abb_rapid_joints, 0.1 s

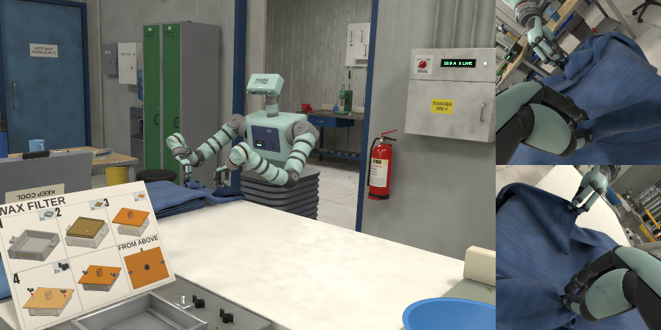R joints 54 28 -12 89 99 -102 -3, 580 -103 873, 6 15 -99, 33 93 16, 0, tips 14 36 103, 19 47 105, 3 49 105. L joints 55 24 -5 86 108 -121 -5, 567 120 875, 1 -9 -100, -15 98 -9, 0, tips 13 -36 103, 19 -46 105, 3 -45 103. Torso joints 175. Base. Camera 2064 1620 1386, -73 -66 -19, -67 74 3
T_ROB_R: MoveAbsJ [53.8,27.9,-11.6,89.3,98.9,-101.5,-3.2], vmax, fine, tool0;
T_ROB_R: g_MoveTo 0.0;
T_ROB_R: Set_thumb [13.9,35.8,102.9];
T_ROB_R: Set_index [18.7,47.3,105.0];
T_ROB_R: Set_middle [2.9,48.6,104.6];
T_ROB_L: MoveAbsJ [55.4,23.8,-5.2,85.9,108.0,-120.7,-4.9], vmax, fine, tool0;
T_ROB_L: g_MoveTo 0.0;
T_ROB_L: Set_thumb [12.7,-36.1,102.7];
T_ROB_L: Set_index [19.5,-45.9,104.9];
T_ROB_L: Set_middle [3.3,-45.3,103.2];
Set_torso [175.4];
Set_base [0.0,0.0,0.0];

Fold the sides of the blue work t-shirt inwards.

T_ROB_R: MoveAbsJ [53.9,27.9,-11.8,89.6,99.0,-101.6,-2.8], vmax, fine, tool0;
T_ROB_R: Set_thumb [14.7,49.7,96.9];
T_ROB_R: Set_index [17.1,35.4,100.1];
T_ROB_R: Set_middle [3.3,43.8,102.4];
T_ROB_L: MoveAbsJ [55.5,24.0,-5.3,85.9,108.3,-120.7,-4.6], vmax, fine, tool0;
T_ROB_L: Set_thumb [14.8,-48.8,96.9];
T_ROB_L: Set_index [17.2,-34.4,100.0];
T_ROB_L: Set_middle [3.4,-43.4,102.3];
